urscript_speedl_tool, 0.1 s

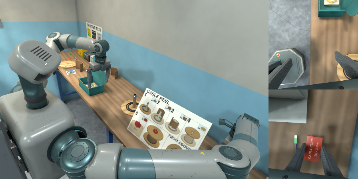R 514 699 554, -8 99 11, 78 -1 63, 43. L -200 517 929, -13 98 12, 68 0 74, 128. Base. Camera 755, 4 51 86, 100 -8 0

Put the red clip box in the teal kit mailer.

speedl(in_tool([-0.081, -0.173, -0.133, -0.12, -0.03, 0.65]), a=5) # right
rq_move(189) # right
speedl(in_tool([0.002, -0.003, -0.001, 0.00, 0.00, 0.00]), a=5) # left
rq_move(0) # left
set_base([0.000, 0.000, 0.00])
